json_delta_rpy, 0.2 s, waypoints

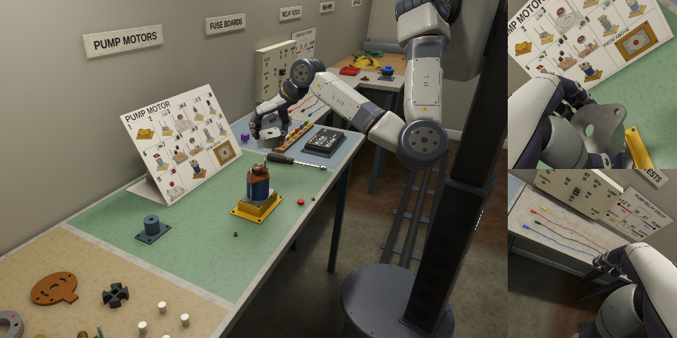R 305 -469 496, 0 0 -100, 100 0 0, 96, tips 15 -12 123, 21 106 124, 4 106 125, -13 107 122, -28 104 102. L 348 444 209, -1 -1 -100, -95 -30 1, 59, tips 16 -11 125, 21 -84 125, 4 -85 125, -13 -79 121, -27 -80 109. Camera -264 1165 608, 60 -64 -48, -73 -69 0

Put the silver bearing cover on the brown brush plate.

{"right": {"position": {"x": -0.5, "y": 0.0, "z": 0.2}}, "left": {"position": {"x": -13.5, "y": 50.9, "z": -11.9}, "rotation": {"roll": 0.0, "pitch": 0.0, "yaw": -1.7}, "grip": 0.45, "thumb": {"thumb_x": 2.5, "thumb_y": -40.0, "thumb_z": -10.4}, "index": {"index_x": -0.8, "index_y": 24.8, "index_z": -4.0}, "middle": {"middle_x": 0.7, "middle_y": 14.7, "middle_z": -2.8}, "ring": {"ring_x": 0.4, "ring_y": 3.2, "ring_z": -0.5}, "little": {"little_x": 0.1, "little_y": -0.4, "little_z": 0.0}}}
